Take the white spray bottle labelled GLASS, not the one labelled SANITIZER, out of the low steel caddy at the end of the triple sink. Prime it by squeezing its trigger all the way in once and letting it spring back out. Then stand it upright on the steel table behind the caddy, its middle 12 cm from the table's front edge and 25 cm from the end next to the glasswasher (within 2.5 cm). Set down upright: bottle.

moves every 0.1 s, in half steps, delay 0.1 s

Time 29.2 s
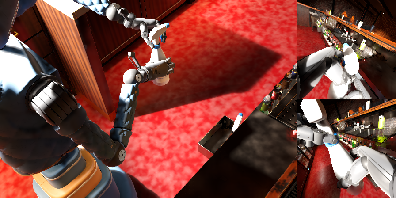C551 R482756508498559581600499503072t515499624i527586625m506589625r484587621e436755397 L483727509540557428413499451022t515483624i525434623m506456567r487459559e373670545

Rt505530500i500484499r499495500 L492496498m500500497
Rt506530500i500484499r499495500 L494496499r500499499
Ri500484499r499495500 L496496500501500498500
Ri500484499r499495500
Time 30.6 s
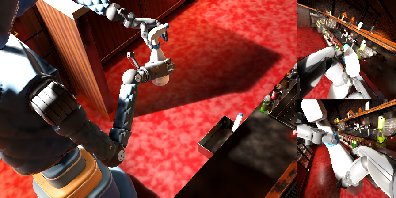C551 R482757508499559581600498503072t517499624i527586625m506589625r484586621e436755397 L484727509540557429413500451034t515491624i526424624m506456564r487458557e373670545

Ri499484499r499496500 L500498500t502516500i502476499m500500506r500501506
Ri499484499r499496500 L500498500t501510500i502480498m500500505r500500504
Ri499483499r499496500 L500496500t500504500i501495500r500500503
Rt503530500i499483499r499496500 Lt500499500i500504501m500500502
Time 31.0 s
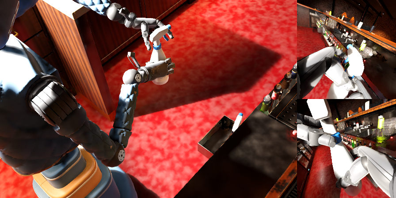C551 R482756508498559581600499503072t519499624i527586625m506589625r484586621e436755397 L485727510540557428413500451064t517506623i529396623m506456573r487460565e374670544

Ri500483499r499496500 L498496499
R501496489t502530500i500483499r499496500 L495494504
R514496471501498503500i500483499r499496500 L488486514
R529498447501500503500i500483499r499496500 L481474526
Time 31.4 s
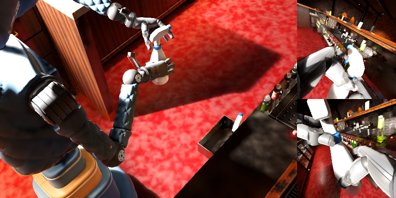C551 R482756507498559581600499503072t519499624i527586625m506589625r484585621e436755396 L485727510540557428413500451060t517505624i528401625m506456575r487460566e374670544

R542500425500506500500i500483499r499496500e518488434 L475464537
R546504409500510500500t502530500i500483499r499496500e511486426 L472462542
R546502404498514499500i500483499r499496500e504484427 L474466538
R546502404499516497500i500483499r499496500e499482431 L480474528
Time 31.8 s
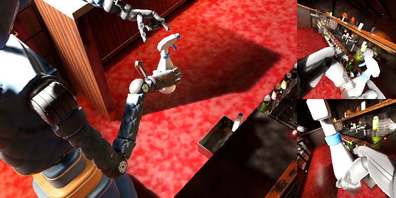C551 R492758490501558581600500498072t518499624i527586625m506589625r484586621e439752378 L480720519540557429413500451060t517505624i528402625m506456575r487460566e368663548

R548502405499514497500i500484499r499496500 L489486512
R546504404500514500500i500484499r499496500
R546504404500514500500i500484499r499496500
R543504405500514500500i500483499r499496500e493474442
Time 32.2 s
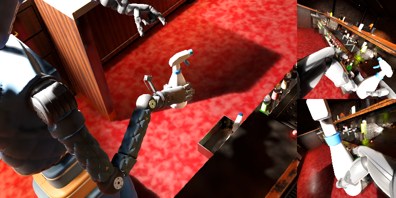C551 R502759471510559580599499488072t518499624i527586625m506589625r484586621e438748367 L478718521540557428413500451060t517505624i528402625m506456575r487460566e367661549

R543502405498516499500t502530500i500483499r499496500e494472444
R543502405498516499500i500484499r499496500e490472449
R544502403500514500500i500484499r499496500e488472452
R543502402500514500500i500484499r499496500e487472457
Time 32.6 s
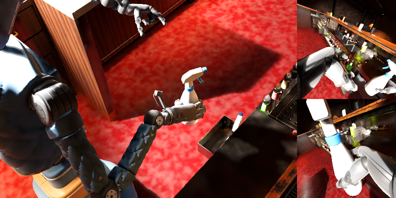C551 R514761448519559579597499476072t517499624i527586625m506589625r484586621e434740351 L479718521540557428413500451060t517505624i528402625m506456575r487460566e367661548

R540502403498516499500i500484499r499496500e488472459
R540502403498516499500i500484499r499496500e488472464
R540502403500514500500i500484499r499496500e491474467
R540500403501514498500i500484499r499496500e491474470
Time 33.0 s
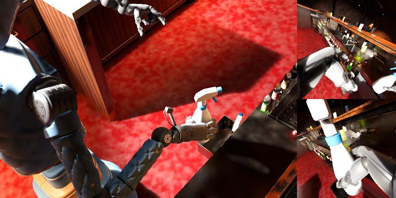C551 R522763429527559576594499467072t517499624i527586625m506589625r484586621e432736344 L479718521540557428413500451060t517505624i528402625m506456575r487460566e367661549

R538502402498516499500i500484499r499496500e492474473
R536500401498516499500i500484499r499496500e495474477
R536500401500514500500i500484498r498496500e498476478
R533502406500514500500i500484498r498496500e502478480
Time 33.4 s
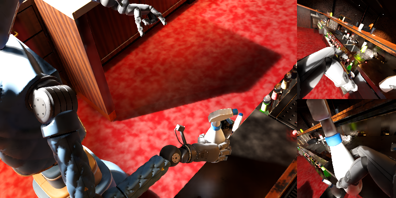C551 R532765408535559573590499457072t517499624i527586625m506589625r484586621e429730338 L479718521540557428413500451060t517505624i528402625m506456575r487460566e367661549

R529508418498512499500i500484499r498496500e506478485
R522516435498508499500i500484499r498496500
R513526457500508500500i500484499r498496500
R505530475i500483499r498496500
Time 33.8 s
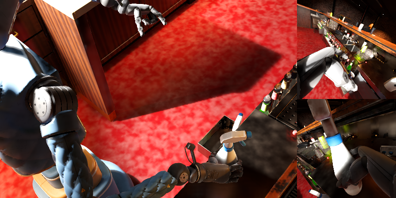C551 R539768390541559570587499450072t517499624i527587625m506589625r484586621e430725334 L479718521540557429413500451060t517505624i528402625m506456575r487460566e367661549

R500524491i500483499r498496500
R498514499i500483499r498496500
R497506501i500483499r498496500
R496502498i500483499r498496500
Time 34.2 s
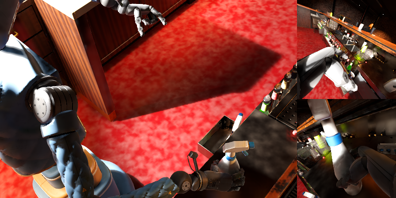C551 R540774386542559569585499448072t517499624i527587625m506589625r484586621e429728336 L479718521540557428413500451060t517505624i528402625m506456575r487460566e367661549

R495502497500502500500i500483499r498496500
Ri500483499r498496500
Ri500483499r498496500
Ri500483499r498496500
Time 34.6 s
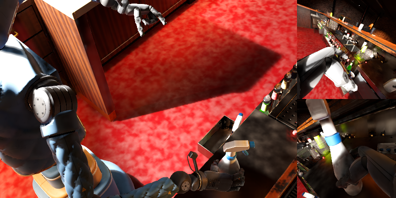C551 R540775387543559569585499447072t518499624i527587625m506589625r484586621e429729337 L478718521540557428413500451060t517505624i528402625m506456575r487460566e367661548

R496502498t500516501i500491500m500495500r499498500
Rt500502500i500499500m500499500r500499500
Rt500499500i500501500m500501500r500501500
R496500498t500499500i500502500m500502500r500502500
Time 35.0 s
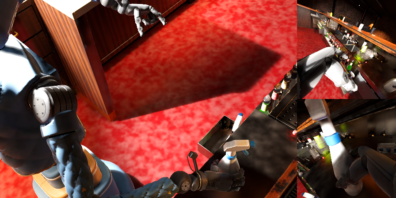C551 R540775387543559568585499447075t518497624i527587625m506589625r484586621e429729337 L478718521540557428413500451060t517505624i528402625m506456575r487460566e367661548

R496498498500500500500t500499501i500502500m500503500r500503500
Rt500499501i500503500m500503500r500504500
R497496501t499494499i501511500m500511500r499511500
Rt499493498i502516499m500515500r498518500
